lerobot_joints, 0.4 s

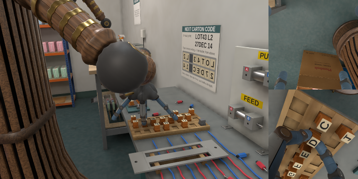R joints 40 56 -114 118 49 -88 3, 444 -31 868, 0 0 -100, 11 99 0, 15, tips 0 -17 178, 138 0 164, -1 18 179, -138 0 164. L joints 107 119 -142 114 106 -34 142, 211 744 1023, 0 0 -100, 93 -38 0, 195, tips 0 110 179, 110 0 179, 0 -110 179, -110 0 179. Torso joints 475. Base. Camera 413 -862 1271, -1 96 -30, 100 -1 -5
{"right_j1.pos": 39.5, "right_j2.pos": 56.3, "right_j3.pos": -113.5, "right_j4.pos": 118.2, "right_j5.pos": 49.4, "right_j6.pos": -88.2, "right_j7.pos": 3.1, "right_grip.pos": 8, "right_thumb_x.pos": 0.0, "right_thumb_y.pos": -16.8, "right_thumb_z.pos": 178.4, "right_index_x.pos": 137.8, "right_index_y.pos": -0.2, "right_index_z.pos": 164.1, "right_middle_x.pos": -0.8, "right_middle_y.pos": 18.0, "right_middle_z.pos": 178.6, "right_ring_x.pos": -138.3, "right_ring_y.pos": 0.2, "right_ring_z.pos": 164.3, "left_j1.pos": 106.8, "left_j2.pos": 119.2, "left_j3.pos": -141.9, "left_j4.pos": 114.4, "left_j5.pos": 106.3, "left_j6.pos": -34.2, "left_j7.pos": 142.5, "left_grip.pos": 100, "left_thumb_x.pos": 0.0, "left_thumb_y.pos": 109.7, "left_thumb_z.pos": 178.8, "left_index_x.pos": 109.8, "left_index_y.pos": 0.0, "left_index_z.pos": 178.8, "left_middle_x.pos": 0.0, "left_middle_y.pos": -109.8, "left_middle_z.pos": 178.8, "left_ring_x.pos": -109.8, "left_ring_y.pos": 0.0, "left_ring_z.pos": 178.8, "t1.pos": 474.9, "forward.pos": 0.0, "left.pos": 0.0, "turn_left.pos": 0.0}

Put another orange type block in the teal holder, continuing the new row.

{"right_j1.pos": 36.2, "right_j2.pos": 55.7, "right_j3.pos": -106.9, "right_j4.pos": 121.9, "right_j5.pos": 52.2, "right_j6.pos": -95.3, "right_j7.pos": 11.6, "right_grip.pos": 0, "right_thumb_x.pos": 0.0, "right_thumb_y.pos": -5.3, "right_thumb_z.pos": 172.1, "right_index_x.pos": 125.4, "right_index_y.pos": -0.2, "right_index_z.pos": 172.5, "right_middle_x.pos": 0.6, "right_middle_y.pos": 0.6, "right_middle_z.pos": 168.9, "right_ring_x.pos": -126.7, "right_ring_y.pos": 0.3, "right_ring_z.pos": 172.6, "left_j1.pos": 106.8, "left_j2.pos": 119.1, "left_j3.pos": -141.9, "left_j4.pos": 114.3, "left_j5.pos": 106.3, "left_j6.pos": -34.2, "left_j7.pos": 142.4, "left_grip.pos": 100, "left_thumb_x.pos": 0.0, "left_thumb_y.pos": 109.8, "left_thumb_z.pos": 178.8, "left_index_x.pos": 109.8, "left_index_y.pos": 0.0, "left_index_z.pos": 178.8, "left_middle_x.pos": 0.0, "left_middle_y.pos": -109.8, "left_middle_z.pos": 178.8, "left_ring_x.pos": -109.8, "left_ring_y.pos": 0.0, "left_ring_z.pos": 178.8, "t1.pos": 474.9, "forward.pos": 0.0, "left.pos": 0.0, "turn_left.pos": 0.0}
